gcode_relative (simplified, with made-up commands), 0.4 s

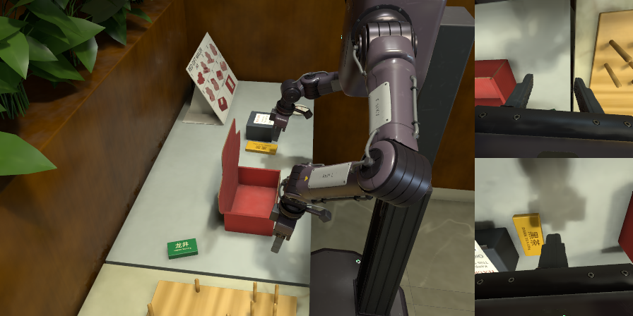R 310 -264 109, 21 -2 -98, 9 100 0, 0. L 260 275 140, 21 -7 -98, 18 98 -3, 60. Base. Camera 240 1082 1027, 13 -79 -60, -99 -15 -2

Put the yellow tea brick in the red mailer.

T1 G91 G1 X30.6 Y-51.2 Z-6.0 A-0.1 B0.1 C-0.9 S57.6
